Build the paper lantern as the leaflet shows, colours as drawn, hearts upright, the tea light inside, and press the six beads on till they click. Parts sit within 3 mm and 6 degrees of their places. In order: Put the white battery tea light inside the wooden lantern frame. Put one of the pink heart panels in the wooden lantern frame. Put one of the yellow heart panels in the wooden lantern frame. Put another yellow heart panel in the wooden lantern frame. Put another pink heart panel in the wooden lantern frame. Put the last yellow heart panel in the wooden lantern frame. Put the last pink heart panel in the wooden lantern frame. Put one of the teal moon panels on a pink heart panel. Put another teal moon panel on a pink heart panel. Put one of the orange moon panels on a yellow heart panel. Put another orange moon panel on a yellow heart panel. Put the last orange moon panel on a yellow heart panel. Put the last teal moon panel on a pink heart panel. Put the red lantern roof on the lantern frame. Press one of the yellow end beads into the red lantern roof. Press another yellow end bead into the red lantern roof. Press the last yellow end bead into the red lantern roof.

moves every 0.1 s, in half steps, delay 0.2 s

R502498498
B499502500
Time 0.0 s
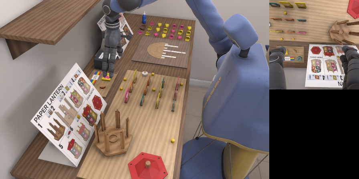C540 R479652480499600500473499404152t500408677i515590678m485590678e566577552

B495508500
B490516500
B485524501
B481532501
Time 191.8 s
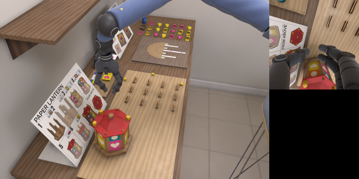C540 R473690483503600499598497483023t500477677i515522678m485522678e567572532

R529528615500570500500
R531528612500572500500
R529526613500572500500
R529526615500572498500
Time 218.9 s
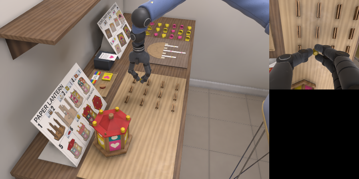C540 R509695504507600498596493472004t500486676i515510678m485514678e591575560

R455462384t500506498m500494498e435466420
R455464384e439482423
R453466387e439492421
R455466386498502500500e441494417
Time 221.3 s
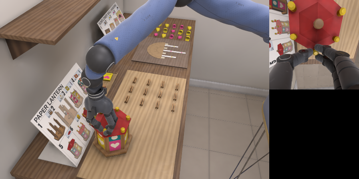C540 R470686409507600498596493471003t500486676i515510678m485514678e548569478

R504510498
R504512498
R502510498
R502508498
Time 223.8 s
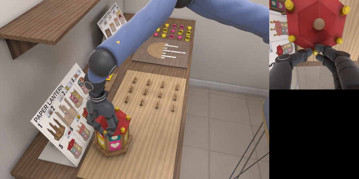C540 R471690410505600499596495471009t500483676i515512678m485517678e547570479

Ri500514500m500510500
Rt500494500i500507500m500505500
hold
R502486498
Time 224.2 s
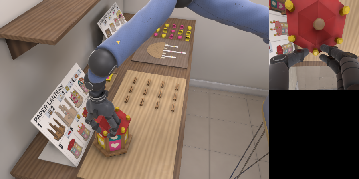C540 R471690410505600499596495471033t500472676i515528678m485528678e547570479

R502466498
R510438495
R523412491
R541400486e530422498
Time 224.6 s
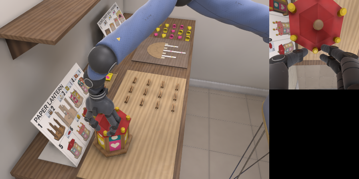C540 R471683409505600499596495471034t500471676i515528678m485528678e549566480

R559406484e538412500
R559422482e530436504
R545446485e518466505
R526470492
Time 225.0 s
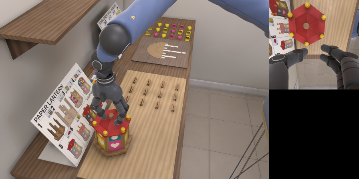C540 R482663406504600499596496471034t500471676i515528678m485528678e556549482

R510488495
hold
hold
hold
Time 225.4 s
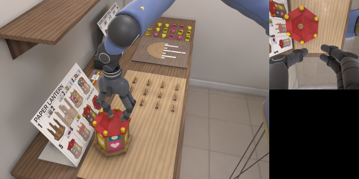C540 R485660406505600499596495471034t500471676i515528678m485528678e558546483

hold
hold
hold
hold
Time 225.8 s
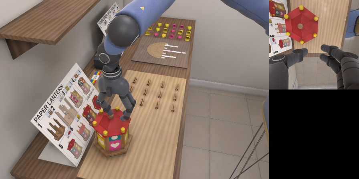C540 R485660406505600499596495471034t500471676i515528678m485528678e558546483

hold
hold
hold
hold
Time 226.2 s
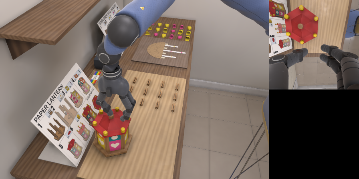C540 R485660406505600499596495471034t500471676i515528678m485528678e558546483

done
